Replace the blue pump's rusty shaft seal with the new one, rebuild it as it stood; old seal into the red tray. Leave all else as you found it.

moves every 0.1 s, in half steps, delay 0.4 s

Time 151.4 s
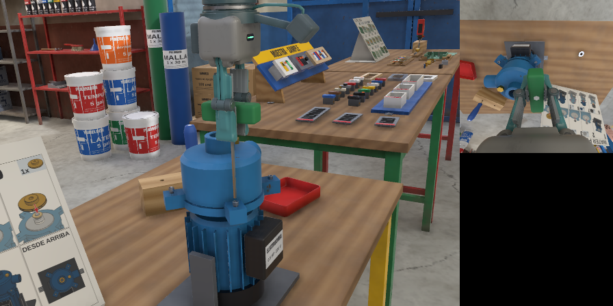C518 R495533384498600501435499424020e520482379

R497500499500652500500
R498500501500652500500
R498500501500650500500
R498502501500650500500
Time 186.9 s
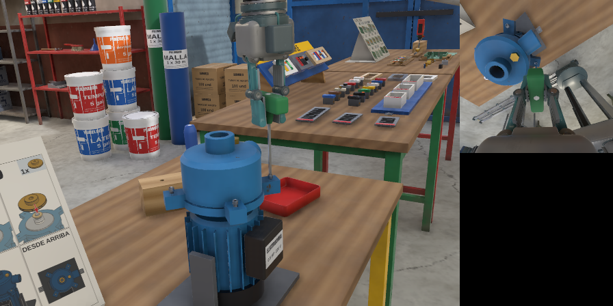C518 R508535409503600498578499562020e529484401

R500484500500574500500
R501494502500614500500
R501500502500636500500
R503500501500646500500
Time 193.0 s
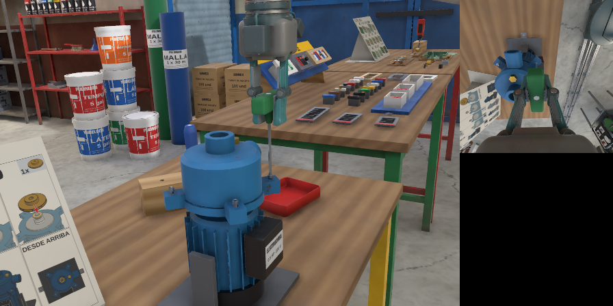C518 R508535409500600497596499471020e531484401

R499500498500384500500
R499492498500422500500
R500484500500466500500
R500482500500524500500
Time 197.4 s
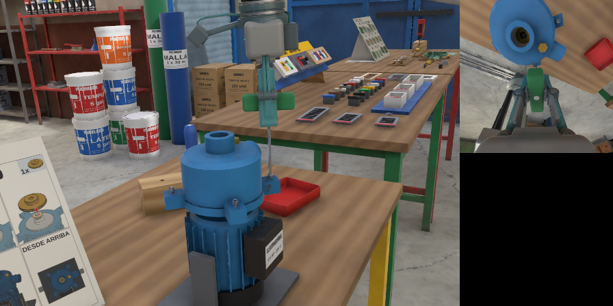C518 R508535408503600502487499599020e529484399

R502502499497348499500
R502502499500348500500
R502502499500348500500
R502502499500348500500
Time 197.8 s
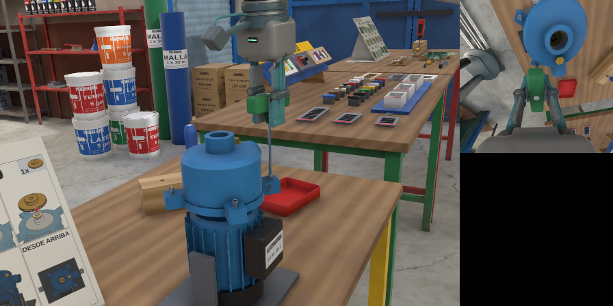C518 R508535408501600504417499555020e530484397

R502502499499348498500
R500502500499348498500
R501502502499348498500
R501502502499348498500
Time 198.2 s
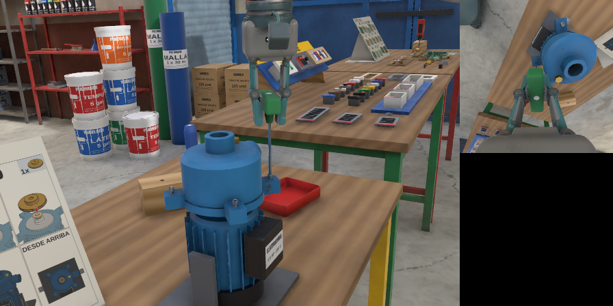C518 R508535408498600503404499470020e532484397

R501502502500348500500
R500502500500348500500
R500502500500348500500
R500502500500348500500
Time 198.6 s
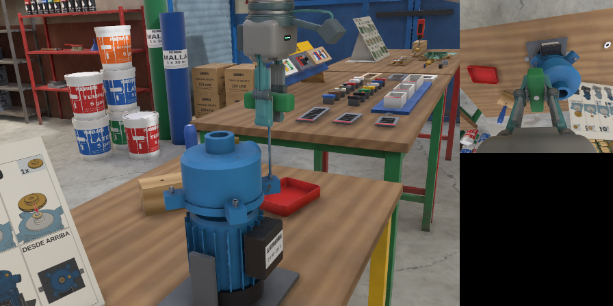C518 R508535408497600500462499407020e533484399

R500502500500348500500
R498502501500348500500
R498502501499348498500
R498502501499348498500
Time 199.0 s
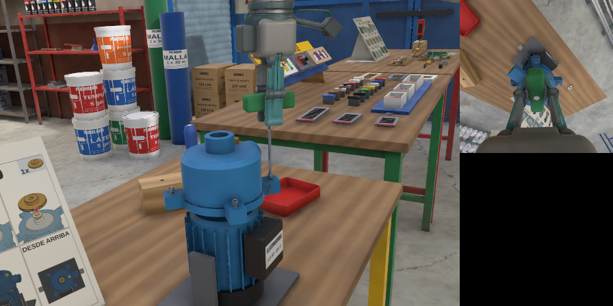C518 R508535408497600498548499412020e532484400

R498502501500348500500
R499502498500348500500
R499502498500350500500
R499502498500364500500
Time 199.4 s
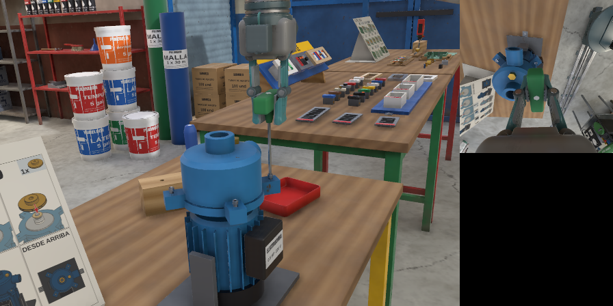C518 R508535409500600497598499481020e530484401

R499502498500384500500
R500492500500424500500
R500484500500466500500
R500482500500524500500
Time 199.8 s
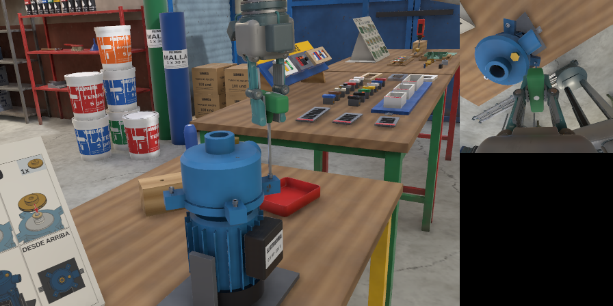C518 R508535408503600498578499563020e529484401

R500488500500574500500
R500496500500614500500
R501500502500636500500
R503500501500646500500
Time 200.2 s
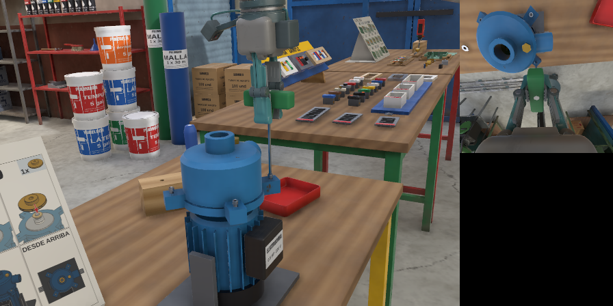C518 R508533408503600499558499581020e529482400

R503500501500648500500
R502498499500650500500
R502498499500650500500
R502498499500650500500
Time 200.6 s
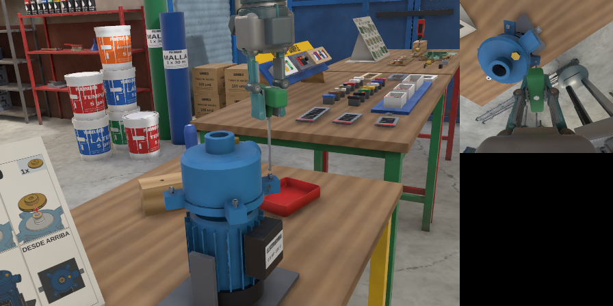C518 R508533409502600497597499522020e530482401

R502500499500650500500
R502500499500650500500
R501500497500650500500
R501500497500650500500
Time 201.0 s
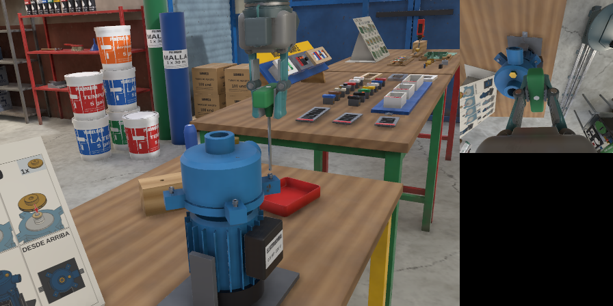C518 R508533408499600497579499439020e531482401

R499500498500650500500
R499500498500650500500
R499500498500652500500
R499500498500652500500
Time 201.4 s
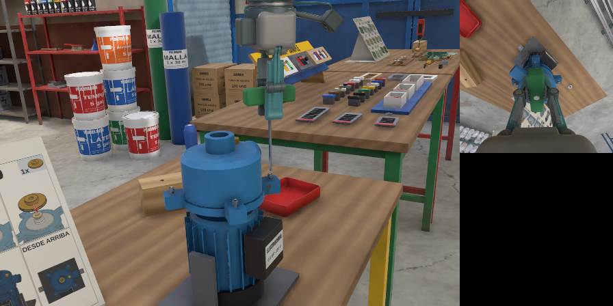C518 R509533408497600499504499400020e533482400

R499500498501650502500
R497500499501650502500
R497500499500650500500
R498498501500652500500
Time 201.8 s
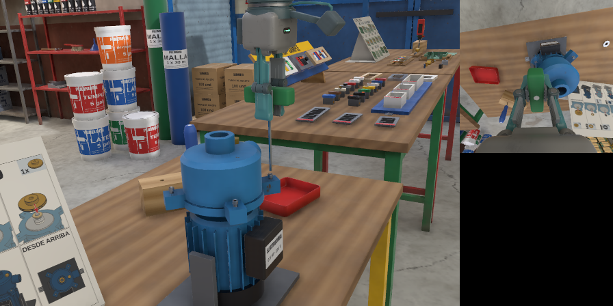C518 R508533408498600502425499434020e532482398

R498498501500650500500
R498500501500650500500
R498500501500650500500
R499502503500652500500
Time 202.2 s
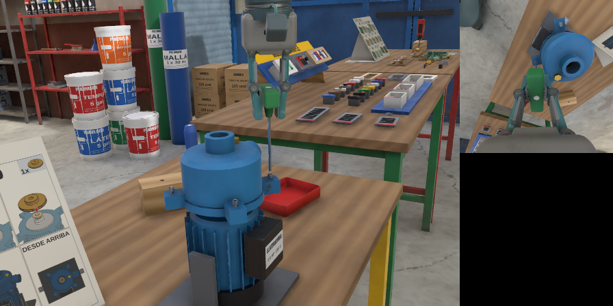C518 R508533408500600503401499516020e531482397

R499502503500648500500
R501504502500632500500
R501506502500608500500
R500510500500568500500
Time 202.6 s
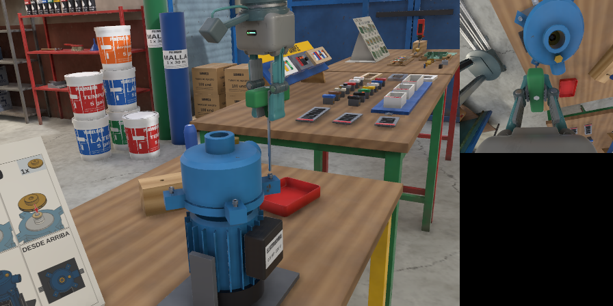C518 R508533408502600502450499586020e529482398

R500514500500534500500
hold
hold
hold
